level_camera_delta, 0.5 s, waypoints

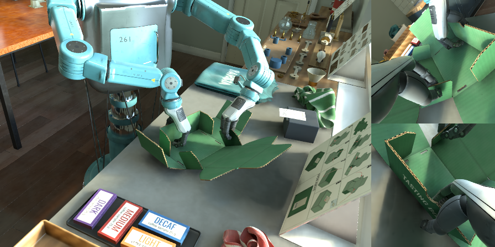R 6 666 908, -32 91 25, 73 41 -55, 29, tips 16 22 124, 21 65 124, 4 67 124. L 195 625 892, 0 100 0, 69 0 72, 0, tips 16 -39 123, 21 -52 124, 5 -52 125. Base. Camera 688, 4 55 83, 100 -8 0

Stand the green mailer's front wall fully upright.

R496507502500500502504t500499500i500504501m500503501 L491507514480494473500t501476490i499516492m500510495 B500500500
